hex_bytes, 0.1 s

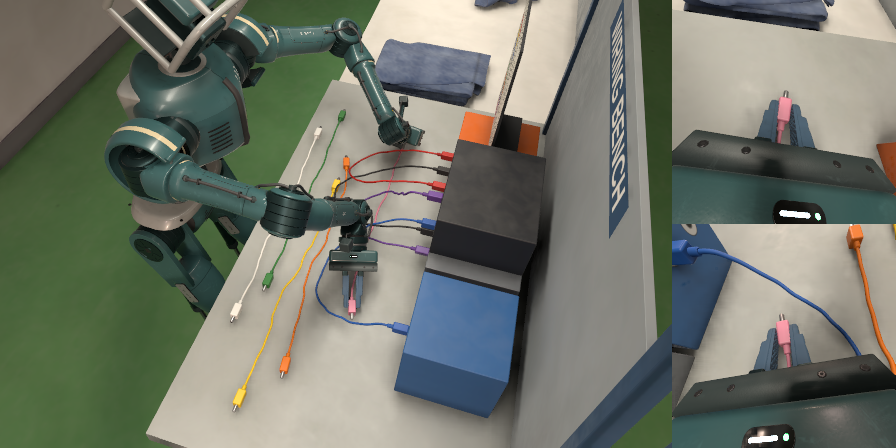R 68 1147 737, -1 62 -78, -100 1 2, 17. L 256 1147 1338, 38 61 70, 88 1 -48, 17. Base. Camera 1166, 2 76 65, 100 -3 0

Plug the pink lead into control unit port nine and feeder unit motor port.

87580877B80B7F27F6FEF8787EB76C7D97F4814FFF800800800
